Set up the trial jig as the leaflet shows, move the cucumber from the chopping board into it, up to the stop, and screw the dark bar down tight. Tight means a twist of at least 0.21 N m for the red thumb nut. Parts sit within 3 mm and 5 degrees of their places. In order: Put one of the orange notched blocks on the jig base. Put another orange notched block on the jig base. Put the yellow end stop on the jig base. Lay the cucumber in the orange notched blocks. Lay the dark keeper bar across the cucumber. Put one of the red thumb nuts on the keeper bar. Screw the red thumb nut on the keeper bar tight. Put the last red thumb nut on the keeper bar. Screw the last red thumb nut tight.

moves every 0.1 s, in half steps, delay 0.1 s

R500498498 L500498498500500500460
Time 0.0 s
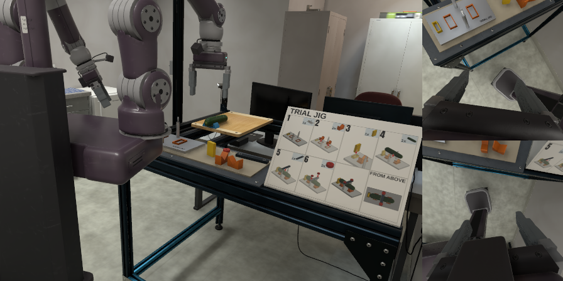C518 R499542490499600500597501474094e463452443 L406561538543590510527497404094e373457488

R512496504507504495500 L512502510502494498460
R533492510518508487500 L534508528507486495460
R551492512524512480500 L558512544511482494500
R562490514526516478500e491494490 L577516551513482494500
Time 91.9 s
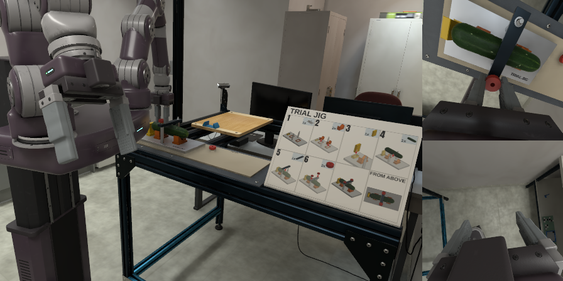C518 R463540352530589465450483415094e409453417 L449590587500600499592500462030e444470557

L500498498500526500500
L500498498502570500500
L500498498502600500500
L500498498500608500500
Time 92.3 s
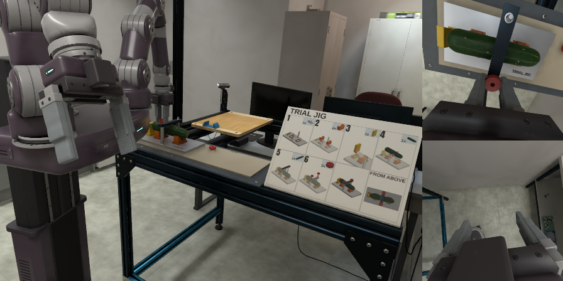C518 R463540352530589465450483415094e409453417 L449590587500600499585500448030e444470557

L500498498500610500500
L500498498500608498500
L500498498500608498500
L500498498502610500500
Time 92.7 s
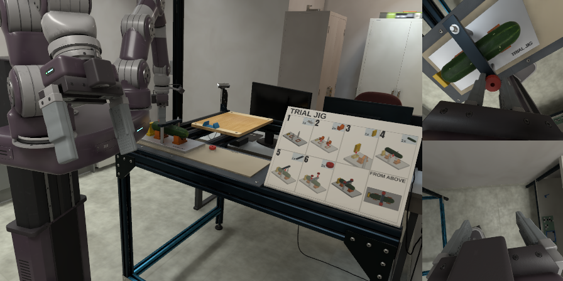C518 R463540352530589465450483415094e409453417 L449590587500600499511499401030e444470557

L500498498502610500500
Re500502500 L500498498500610500500e501496506
L500498498500610500500
L500498498500610498500
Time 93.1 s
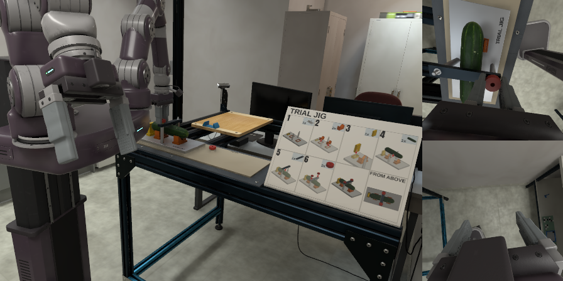C518 R463540352530589465450483415094e409453417 L448590587500600499434499425030e444470557

L500498498500610498500
L500498498500610500500
L500498498500610500500
L500498498500610498500
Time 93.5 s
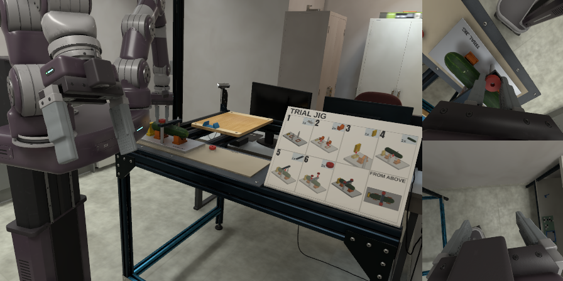C518 R463540352530589465450483415094e409453417 L448590587500600499400500498030e444470557

L500498498502610498500
L500496498500610498500
L500496498500610500500
L500496498500610500500
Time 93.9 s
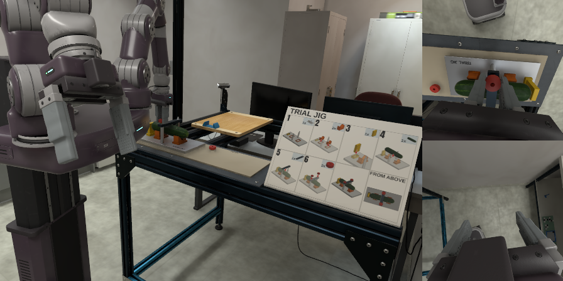C518 R463540352530589465450483415094e409453417 L449590587500600499431501573030e444470557

L500496498500610500500
L500496498502610500500
L500496498502610500500
L500496498500608500500
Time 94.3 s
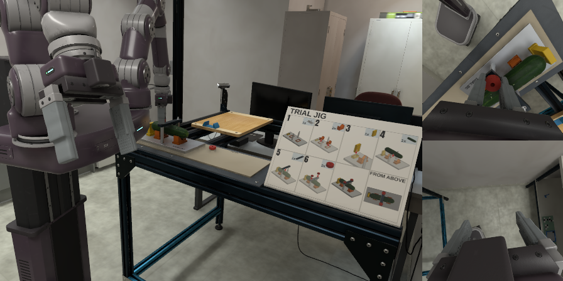C518 R463540352530589465450483415094e409453417 L448590587500600499497501600030e444470557

L500496498500610498500
L500496498502610498500
L500496500502610498500
L500496500502610498500
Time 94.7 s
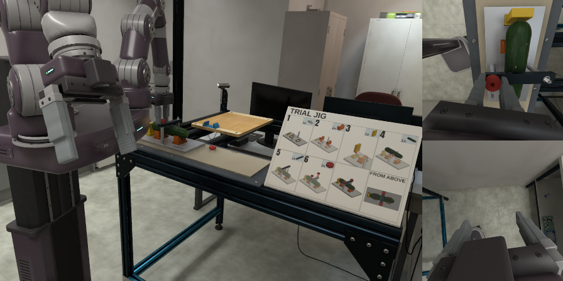C518 R463540352530589465450483415094e409453417 L448590587500600499578501562030e444471557

L500496498502586498510
L500496498502540500508
L500498498500510500500
hold
